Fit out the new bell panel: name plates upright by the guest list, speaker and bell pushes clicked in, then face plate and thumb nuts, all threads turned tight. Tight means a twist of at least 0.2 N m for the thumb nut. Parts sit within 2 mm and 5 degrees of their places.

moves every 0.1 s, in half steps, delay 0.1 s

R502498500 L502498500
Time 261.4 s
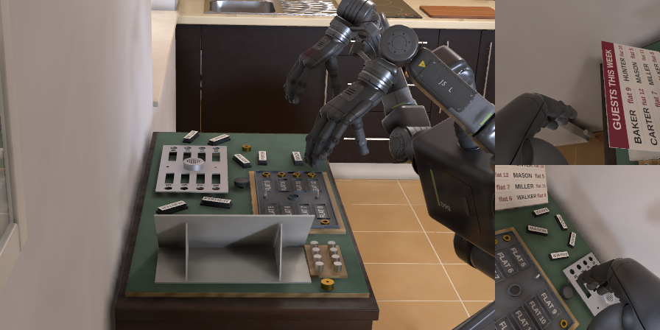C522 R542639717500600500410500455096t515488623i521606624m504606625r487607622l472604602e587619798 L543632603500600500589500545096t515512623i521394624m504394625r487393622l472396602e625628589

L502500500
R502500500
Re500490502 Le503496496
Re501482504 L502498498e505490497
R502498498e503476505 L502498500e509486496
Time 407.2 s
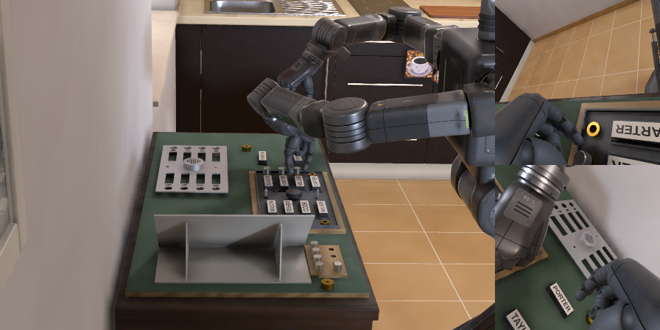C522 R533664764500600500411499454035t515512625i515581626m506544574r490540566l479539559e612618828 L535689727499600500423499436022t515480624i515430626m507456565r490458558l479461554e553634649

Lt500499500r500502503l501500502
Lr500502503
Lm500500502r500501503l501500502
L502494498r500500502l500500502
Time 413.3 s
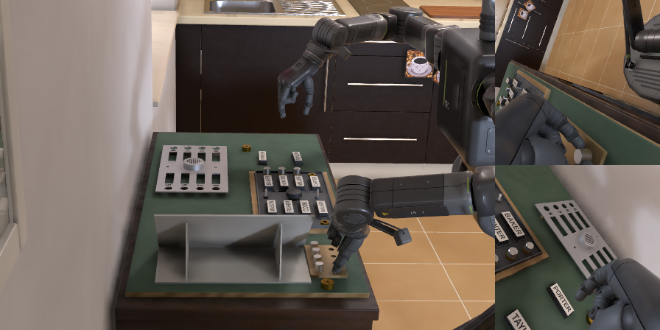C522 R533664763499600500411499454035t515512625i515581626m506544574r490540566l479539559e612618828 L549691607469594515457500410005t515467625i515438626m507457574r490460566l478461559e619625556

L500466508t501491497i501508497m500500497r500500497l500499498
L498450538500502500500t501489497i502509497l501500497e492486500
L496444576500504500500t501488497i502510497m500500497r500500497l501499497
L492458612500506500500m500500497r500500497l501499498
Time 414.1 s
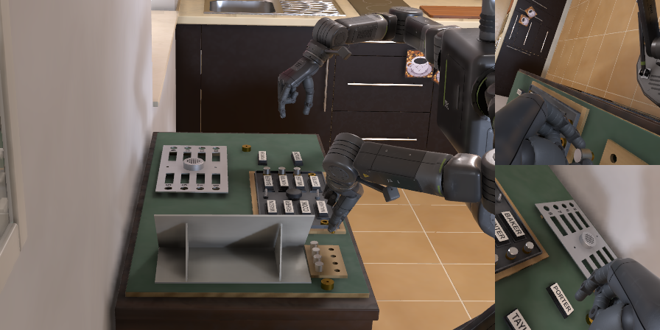C522 R533664763499600500411499454035t515512625i515581626m506544574r490540566l479539559e612618828 L548681633471594516453500412003t515466624i516439625m507457568r490460560l479460555e607627559

L492498640502504500500m500500497r500499497l500499498e399522552
L492498640502506500500m500500497l500499498e396514560
L492498640t501489496
L492500638500504502500m500499498r499499499l500499499
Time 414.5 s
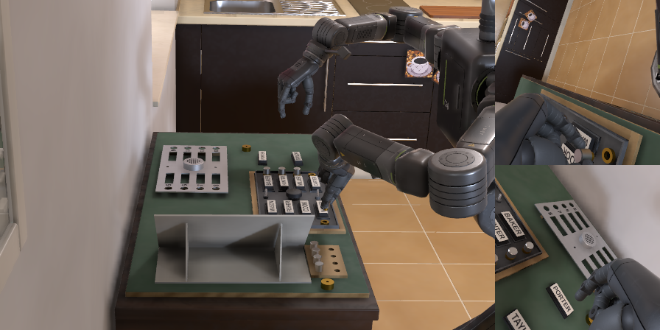C522 R533664763499600500411499454035t515512625i515581626m506544574r490540566l479539559e612618828 L546681661471594517450500414003t515466624i516440625m507456565r491459557l479459552e587631570

L492500636500506502500
L492498636
L492498636502506500500i501510497r500498499e420506610
L492498638e427502616
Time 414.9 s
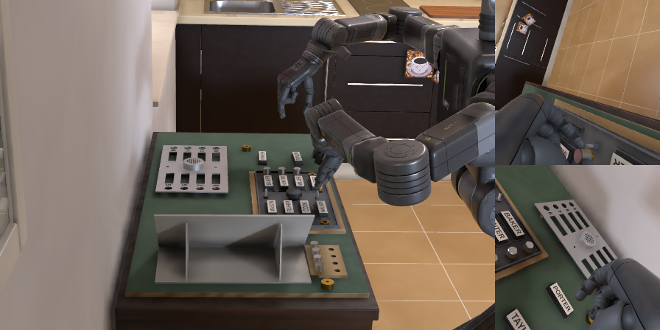C522 R533664764500600500411499454035t515512625i515581626m506544574r490540566l479539559e612618828 L545681685471594517447499415003t515466624i516440625m507456563r490458556l478458551e569634588

L493500634502506500500e439502621
L493504630e451506621
L496512616500504502500
L497522582500504502500
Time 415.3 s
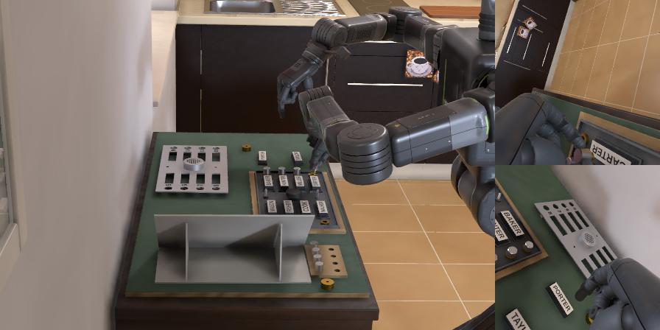C522 R533664764500600500411499454035t515512625i515581626m506544574r490540566l479539559e612618828 L544681716473594519444500417003t515466624i516439625m507456563r490457556l478458551e556635613

L498526544
L497524514
L500514500
L502508496502500500500
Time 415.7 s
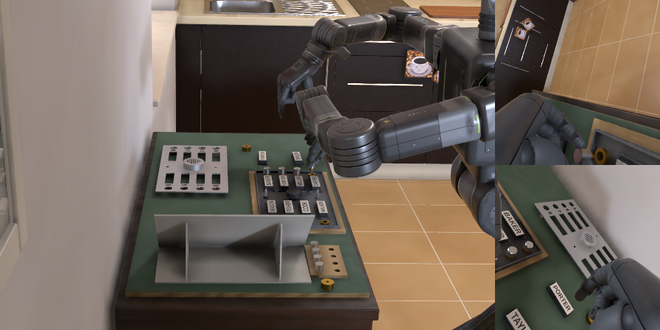C522 R533664764500600500411499454035t515512625i515581626m506544574r490540566l479539559e612618828 L544686728472594519442499418003t515466624i516439625m507456563r490457556l478458551e554638624

hold
hold
hold
hold
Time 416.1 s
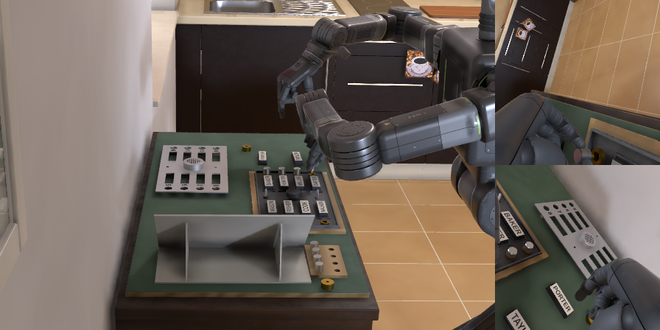C522 R533664764499600500411499454035t515512625i515581626m506544574r490540566l479539559e612618828 L544687728472594520442500418003t515466624i516439625m507456563r490457556l478458551e555639624

L500496494504500500500
L503496490512500501500
L505498488514500501500
L504500492
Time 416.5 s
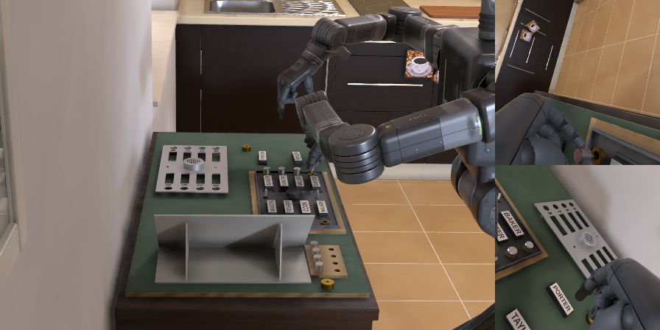C522 R533664764500600500411499454035t515512625i515581626m506544574r490540566l479539559e612618828 L544687727472593522442502419003t515466624i516439625m507456563r490457556l478458551e555640622

L502504496t502489497i501511496
L502506498
L502508498
L502506498
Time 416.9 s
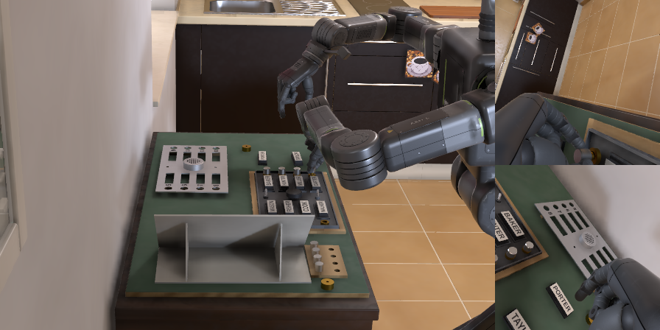C522 R533664764500600500411499454035t515512625i515581626m506544574r490540566l479539559e612618828 L544688726472593526442505419003t516466624i516440625m507456563r490457556l478458551e556642620

L500506498
hold
hold
hold
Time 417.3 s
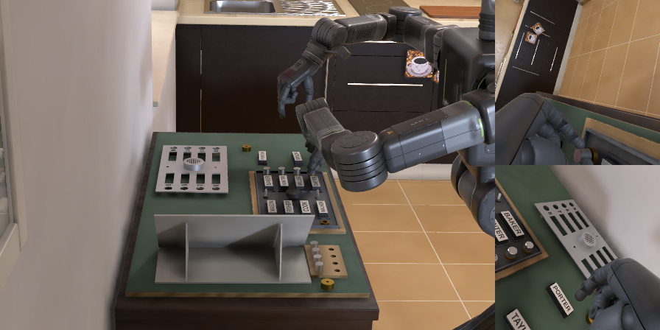C522 R533664764499600500411499454035t515512625i515581626m506544574r490540566l479539559e612618828 L544689726472593526442505419003t516466624i516440625m507456563r490457556l478458551e557643620

Lt501494499i501505499
L502498498t501500500i500501500
Lt500501500i500499500
Lt500502500i500499500
L500498498t500502500i500498500
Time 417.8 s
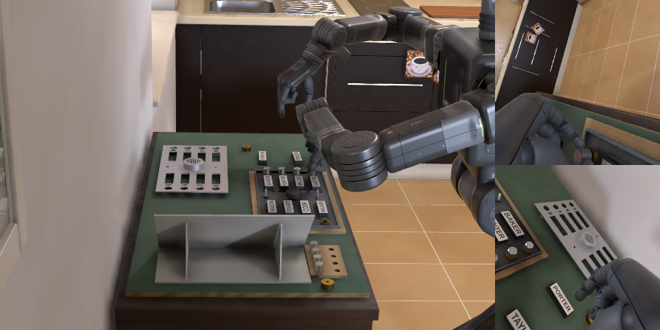C522 R533664764500600500411499454035t515512625i515581626m506544574r490540566l479539559e612618828 L544689726472593526442505419005t516467625i515438625m507456563r490457556l478458551e556643620

Lt500503500i500497500
Lt500507500i500494500m500500503r500502504l501502502
Lm500501504l500501503
Lm499500506r500502507l501502505
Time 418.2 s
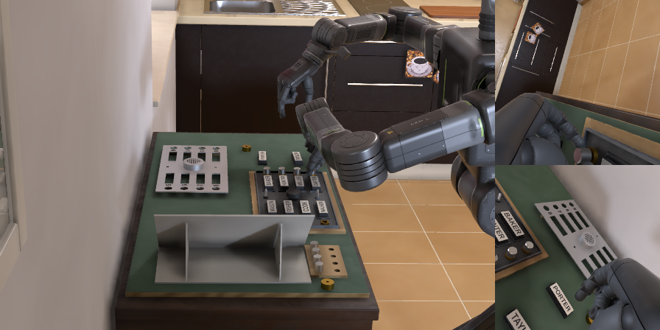C522 R533664764500600500411499454035t515512625i515581626m506544574r490540566l479539559e612618828 L544689726472593526442505419010t516471625i516435625m507456563r490457556l478458551e556643620

Lt499502500m499500506l500501504
L500490498m499500506
L500474496m500500502r500500502l500500502
L492468492492500492500m500500502r500500502l500500502
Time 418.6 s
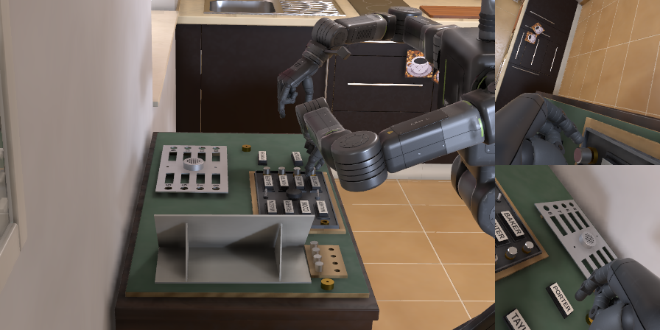C522 R533664764500600500411499454035t515512625i515581626m506544574r490540566l479539559e612618828 L544689726472593526442505419016t515475625i516431625m506456571r490459563l478460557e556643620

L485476487479500477500m500500502r500500502
L479486487468500464500r500500502
L477490489462500458500m500500502l501500501
L483492489470500466500
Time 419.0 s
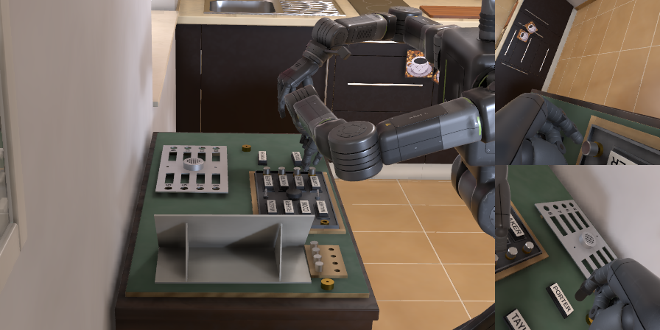C522 R533664764499600500411499454035t515512625i515581626m506544574r490540566l479539559e612618828 L542685724485598514443503418016t515475625i516431625m506457573r490459565l478460559e554638625

L492498494483500481500
L500506494
L500514496e500500504
L500522496l500501500
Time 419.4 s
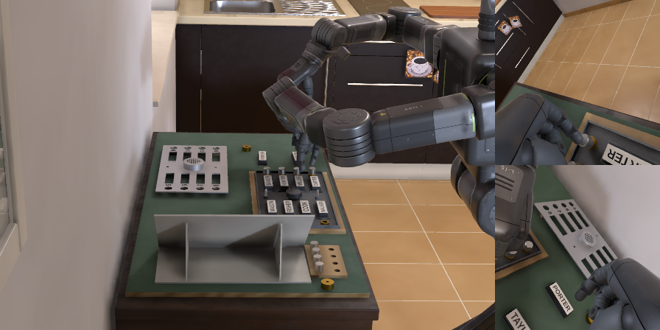C522 R533664764500600500411499454035t515512625i515581626m506544574r490540566l479539559e612618828 L540685723500600500443500418016t515475625i516431625m506457574r490459566l479460559e553636633

L498528496i499500500
L496532494
L494530494
Li498496502
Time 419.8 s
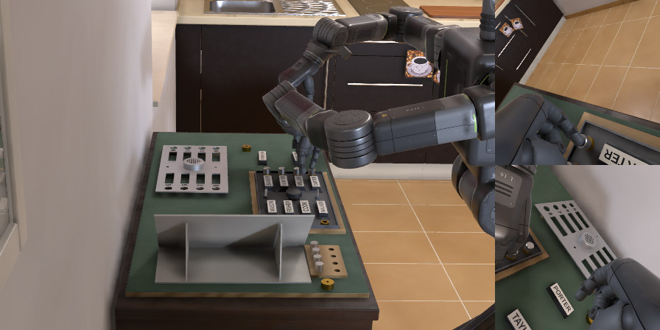C522 R533664763499600500411499454035t515512625i515581626m506544574r490540566l479539559e612618828 L540686723501600502443502418015t515475625i516435624m506457574r490459566l479461559e553636633

Li498495502
Li498494503
Li498493503
L492534492i498492503
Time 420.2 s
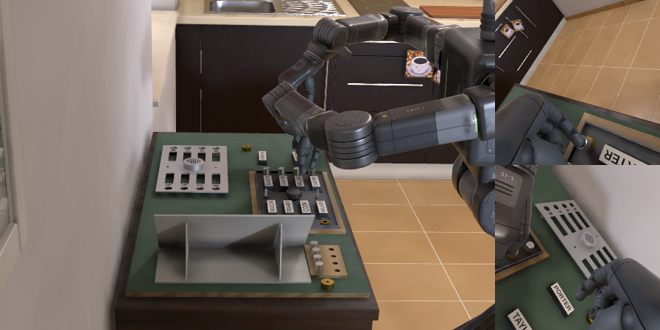C522 R533664764499600500411499454035t515512625i515581626m506544574r490540566l479539559e612618828 L540686723501600502443503418014t515475625i516436624m506457574r490459566l479461559e553637633

L492540492i498491502
Li498490502
Li498490502
L492540492i498489502
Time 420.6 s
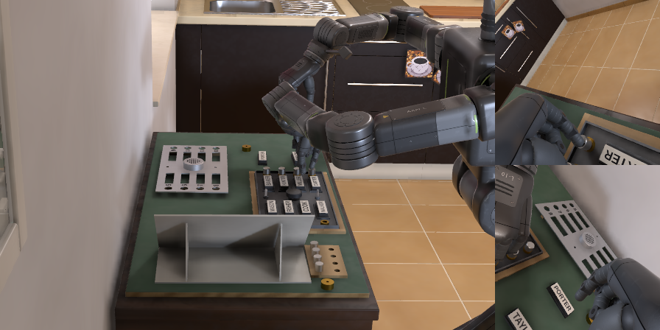C522 R533664764499600500411499454035t515512625i515581626m506544574r490540566l479539559e612618828 L540686723502600503443503418015t515475625i515435625m506456574r490459566l479461559e553637633

hold
Li497488502
L494526494t500496499i499499500
L498500496t501491498i500505499m500500498r500500498l500499499
L500480496494496506500t501488497i501510498m500500497r500500497l501500497
L501466490496492506500t501490498m500500497l501500497
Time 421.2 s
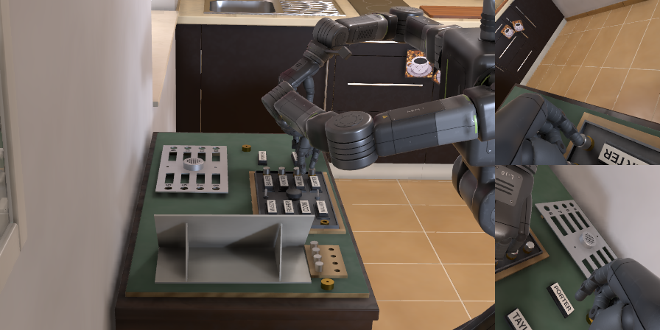C522 R533664764499600500411499454035t515512625i515581626m506544574r490540566l479539559e612618828 L540686722502600502443502418012t515472624i515433625m506456574r490459566l479461559e553637633

L502460464500484504500t499505501i499496501m500500502r500500502l500500501e499470450
L504466422502472504500i499492502m500500502r500500502l500500502
L504474388504460506500m500500502
L503484368504454506500t500504501m500500501r500500501l500500501
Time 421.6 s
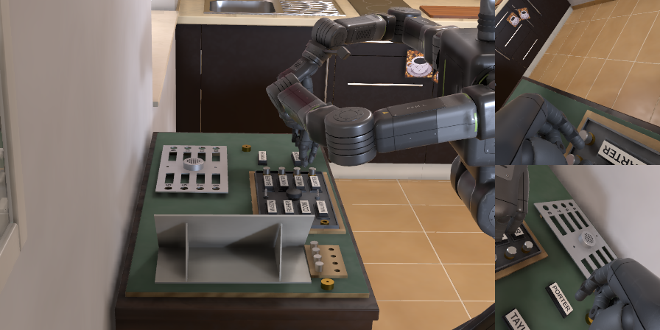C522 R533664764500600500411499454035t515512625i515581626m506544574r490540566l479539559e612618828 L540680716499600500451500413008t515469623i515436625m506456574r490460565l479461558e553632624

L502494364502454506500e560484355
L504500364502454506500e572482366
L503500366500452506500
L504500364500452506500
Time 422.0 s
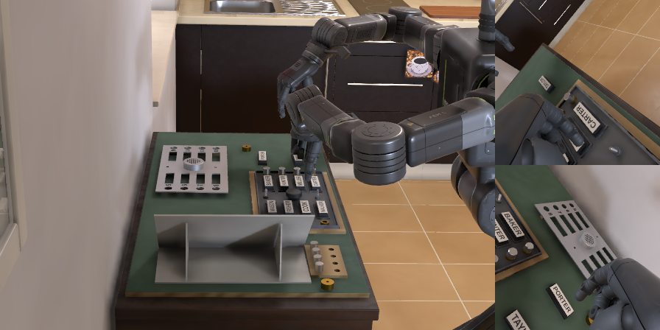C522 R533664763499600500411499454035t515512625i515581626m506544574r490540566l479539559e612618828 L539678690493600501481500402013t515473624i515434625m506456574r490460566l479461559e563629594

L502500364500452506500
L502500362500452508500
L504500362498454506500e613480418
L502500362498452506500e616474428
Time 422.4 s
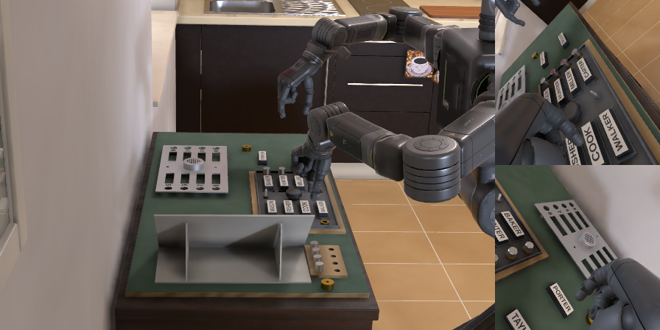C522 R533664764499600500411499454035t515512625i515581626m506544574r490540566l479539559e612618828 L539678666489599499510500401013t515473624i515434625m506456574r490460566l479461559e583627572

L501506368498454506500
L501518378496456506500
L501528404496464504500
L499534442498472502500
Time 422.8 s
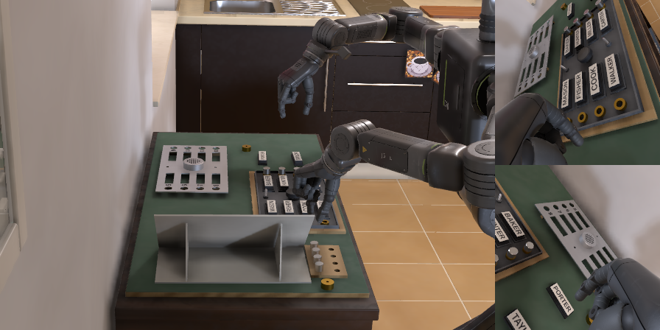C522 R533664763499600500411499454035t515512625i515581626m506544574r490540566l479539559e612618828 L538680637486599493544500410013t515473624i515434625m506456574r490460566l479461559e605623560

L499530474498484502500
L498524492
L498512500
hold
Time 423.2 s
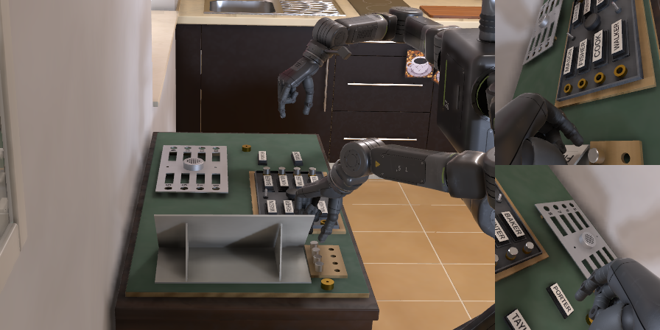C522 R533664763499600500411499454035t515512625i515581626m506544574r490540566l479539559e612618828 L538686629485598490556500417013t515473624i515434625m506456574r490460566l479461559e611624558

L500500500
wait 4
L500500502
L498500502
hold
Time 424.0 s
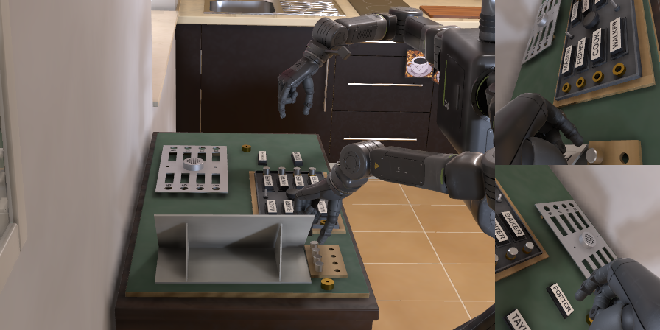C522 R533664763499600500411499454035t515512625i515581626m506544574r490540566l479539559e612618828 L538686629485598490556500417013t515473624i515434625m506456574r490460566l479461559e610624558

hold
hold
L504512500
L506526502502500500500
L506528502
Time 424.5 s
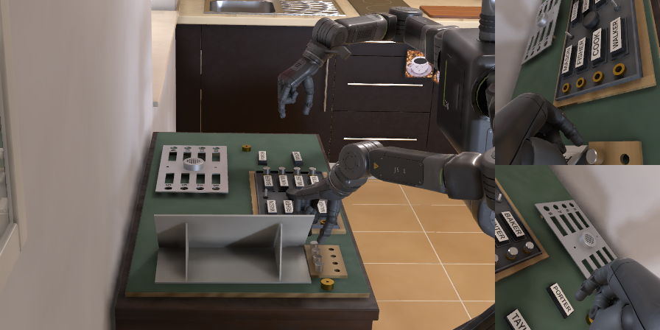C522 R533664763499600500411499454035t515512625i515581626m506544574r490540566l479539559e612618828 L538687629485598490556500417013t515473624i515434625m506456574r490460566l479461559e610625558

L502518500
hold
hold
hold
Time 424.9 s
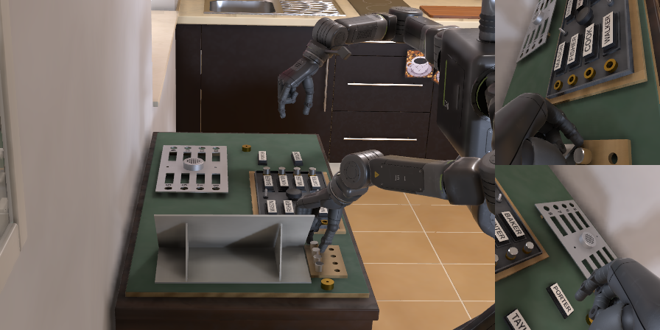C522 R533664763499600500411499454035t515512625i515581626m506544574r490540566l479539559e612618828 L539691629485599491556501417013t515473624i515434625m506456574r490460566l479461559e610626558

Lt500496500i500502500
Lt500494500i500505500
Lt500494500
Lt500495500i500505500
Lt500496500i500505500
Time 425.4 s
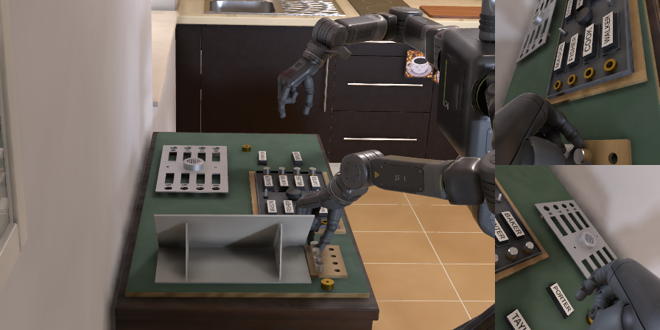C522 R533664763499600500411499454035t515512625i515581626m506544574r490540566l479539559e612618828 L539691629485598491556501417006t515468624i515438625m506456574r490460566l479461559e610626558

Lt500499499i500502499
Lt501495498i501506498m500500498r500500499l500500499
Lt501490497i502509497m500500497r500500497l501500497
L500498500
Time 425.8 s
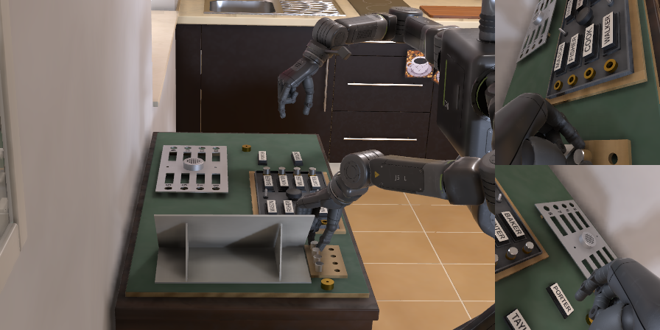C522 R533664763499600500411499454035t515512625i515581626m506544574r490540566l479539559e612618828 L539691629485598491556501417005t515467624i516440625m506456574r490460566l478461559e610626558

L500484500t501490497i501509497m500500497r500500497
L496468504t501490497i501510497m500500497r500500497l501499497
L478454527m500500497
L459450554500502500500m500500497r500500497
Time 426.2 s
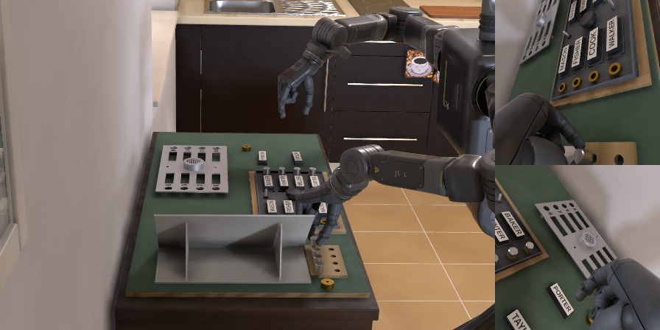C522 R533664763499600500411499454035t515512625i515581626m506544574r490540566l479539559e612618828 L538688630485598491556501417003t515466624i516440625m506456570r490460562l479460555e610625558

L437460581t501489497i502511497m500500497r500500497l500500498
L427480594500502500500m500500497l500500498e385508554
L424498598500502500500m500500497r499499497
L433510588500504500500
